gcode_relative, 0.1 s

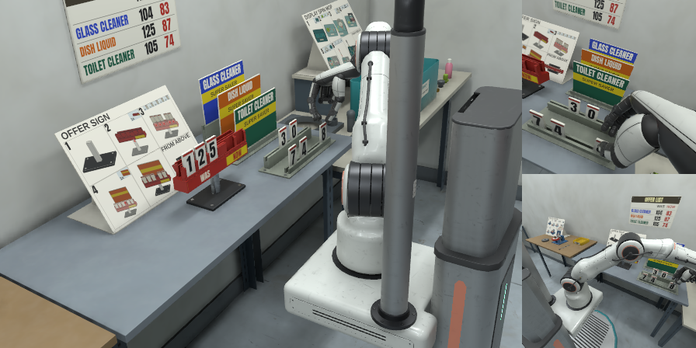R 462 -533 949, 5 34 -94, 100 -2 5, 19, tips 21 46 176, 33 87 178, 9 87 177, -14 57 94, -31 56 85. Base. Camera -358 980 1626, 52 -72 -46, -83 -55 -7

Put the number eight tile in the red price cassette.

G91 G1 X0.4 Y0.0 Z-8.2
